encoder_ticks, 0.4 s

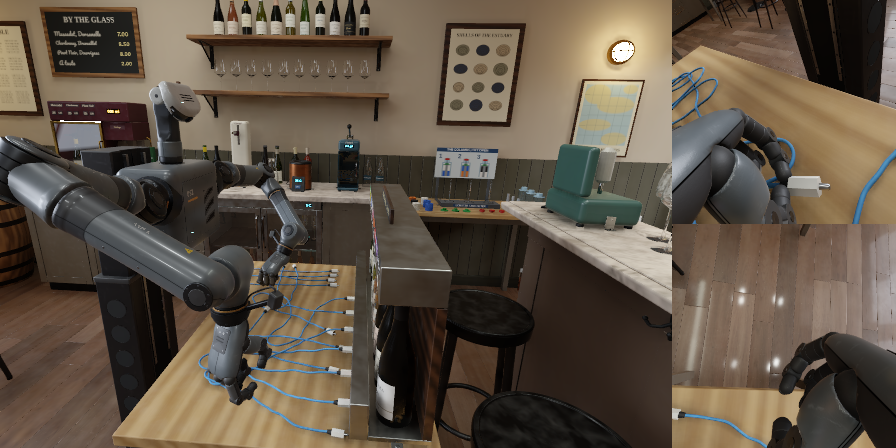R joints 26 118 -54 103 -68 60 -61, 424 -460 179, 34 50 -80, -41 -69 -60, 11, tips 17 27 107, 26 66 109, 6 43 75, -13 41 67. L joints 36 84 -76 116 -74 58 97, 261 210 31, -16 18 -97, 40 91 10, 0, tips 15 -36 107, 24 -52 108, 6 -45 64, -14 -43 56. Torso joints 666. Base. Camera 600 -997 636, -7 96 -28, 100 8 2
2346,3387,1439,3223,1278,2731,1348,11,17,27,107,26,66,109,6,43,75,-13,41,67,2460,3000,1178,3373,1208,2703,3146,0,15,-36,107,24,-52,108,6,-45,64,-14,-43,56,666,0,0,2048

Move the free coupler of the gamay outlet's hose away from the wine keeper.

2345,3387,1439,3222,1277,2731,1349,12,17,27,107,25,66,108,6,43,75,-13,41,66,2435,2945,1160,3322,1181,2658,3164,0,18,-42,104,24,-48,104,6,-44,67,-14,-42,59,666,0,0,2048
